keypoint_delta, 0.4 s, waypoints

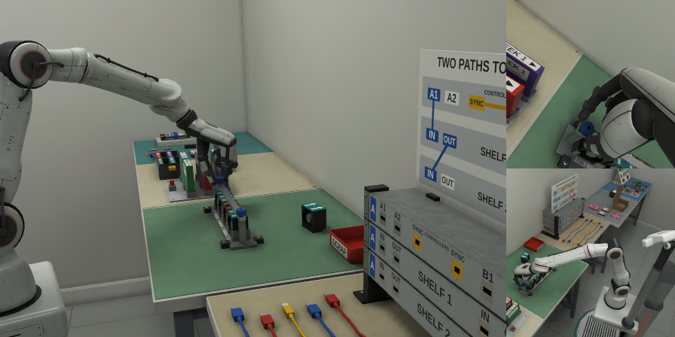R -118 429 1550, 4 100 1, 97 -4 24, 8, tips 7 44 177, 37 84 178, 8 63 99, -14 59 89, -31 58 80. Base. Camera 530, -1 25 97, 100 4 0

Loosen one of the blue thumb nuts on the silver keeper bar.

R501500500504499500495500498t517503498i486496498m501500499r500500500l501500499 B500500500
